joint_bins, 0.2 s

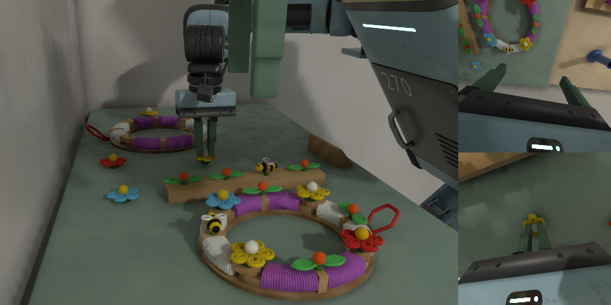R joints 122 35 -99 112 -94 81 -21, 465 -126 33, 0 1 -100, 99 14 1, 12. L joints 152 59 -97 109 110 -102 51, 462 305 255, 1 0 -100, 0 100 0, 110. Torso joints 323. Base. Camera 529 659 305, -13 -93 -33, -99 14 2

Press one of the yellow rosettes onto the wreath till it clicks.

136 131 135 123 139 136 128 19 128 128 128 128 128 128 128 255 128 128 128 128
